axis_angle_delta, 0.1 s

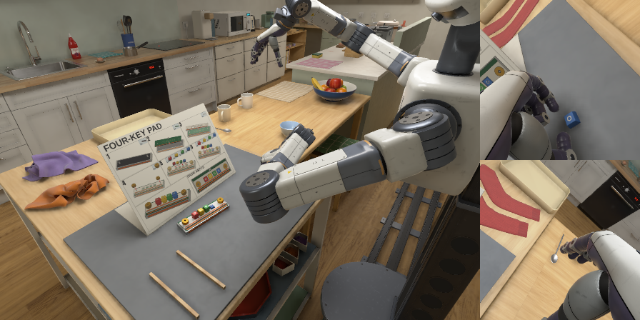R 615 -108 402, 0 0 -100, 100 0 0, 96, tips 15 -12 123, 21 106 124, 4 106 125, -13 107 122, -28 104 102. L 480 59 33, 0 0 -100, -100 9 0, 17, tips 17 -25 106, 17 -69 108, 6 -44 74, -10 -40 66, -22 -39 60. Base. Camera 99 828 633, 49 -70 -53, -83 -56 -3

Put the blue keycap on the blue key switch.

right position: 0.0 0.0 0.0
left position: 0.5 -0.3 -1.1; gripper: 1.7; thumb: 0.0 0.0 0.0; index: 0.0 0.0 0.0; middle: 0.0 0.0 -0.1; ring: 0.0 0.0 0.0; little: 0.0 0.0 0.0
base: 0.0 0.0 0.0
